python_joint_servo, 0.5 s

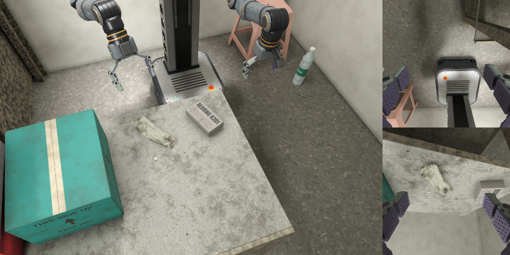R joints 14 51 111 56 -81 3, 562 -351 894, 55 15 -82, -25 97 0, 106. L joints 45 -16 70 -13 -115 6, 597 96 829, 0 0 -100, 0 -100 0, 106. Torso joints 606. Camera 1212 -388 1590, -52 18 -84, 32 95 1
right.servo_j([0.247, 0.898, 1.930, 0.975, -1.422, 0.049])
right.gripper.move(0.106)
left.servo_j([0.780, -0.279, 1.223, -0.219, -2.013, 0.104])
left.gripper.move(0.106)
torso.move(0.606)

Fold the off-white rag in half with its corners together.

finish()
